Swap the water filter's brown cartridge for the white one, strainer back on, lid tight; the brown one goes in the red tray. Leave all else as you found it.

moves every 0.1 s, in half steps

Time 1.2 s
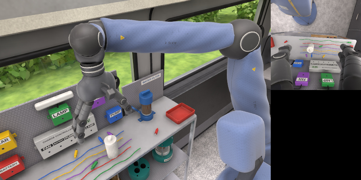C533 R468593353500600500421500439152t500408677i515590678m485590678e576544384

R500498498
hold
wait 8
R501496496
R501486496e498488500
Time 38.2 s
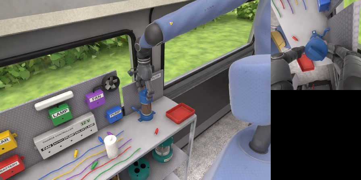C533 R502627440500600500466500594064t500456673i515542674m485544675e614505425

Rt500499501i500501501m500501501
Rt500498503i500502504m500502503
Rt500497503i500502504m500502503
Ri500501503m500502502
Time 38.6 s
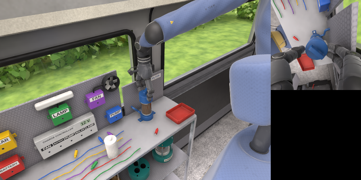C533 R503626440500600500466500594072t500453676i515546678m485547678e614505424

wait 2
Rt500499500i500501500
Ri500502500
Rt500498500
Rm500501500
R500498498500506500500i500501500e501508514
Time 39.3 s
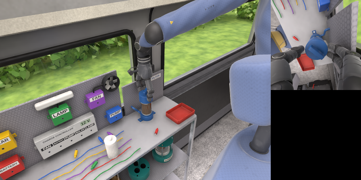C533 R503626440500600500467500594075t500450677i515548678m485548678e614505424

R499498496500540500500e505534569
R499500496500578500500e505566620
R500500500500596500500e501564611
R500500500500598498500
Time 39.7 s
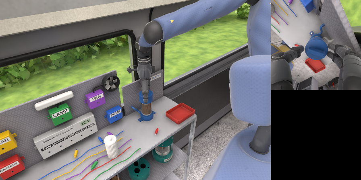C533 R503626441499600500513500599076t500450677i515548678m485549678e615515442

R499496494500598498500
R498498492502598500500
R499498496502600500500e497518523
R500498498500600500500
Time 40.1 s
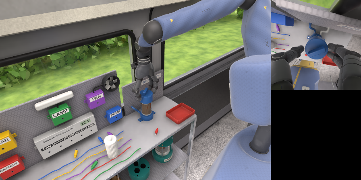C533 R503626440500600500576500566076t500450677i515548678m485549678e614520449

R500498498500598500500
R500498498500598500500e495518524
R500500498500598498500
R499498496500596500500e496506509
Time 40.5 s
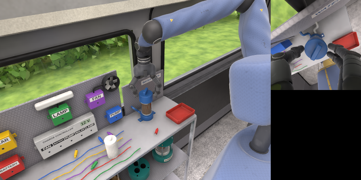C533 R503626440500600500600500499076t500450677i515548678m485549678e613523454

R500498498502592500500
R501496496502592500500e497512513
R500500498500596500500
R500500498500598500500e497518521
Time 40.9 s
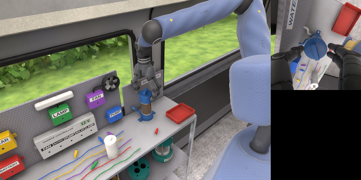C533 R503626440500600500576501435076t500450677i515548678m485549678e613526456

R500498498500600500500
R499498494500598500500e494516518
R499498496500598498500
R500498498500598498500
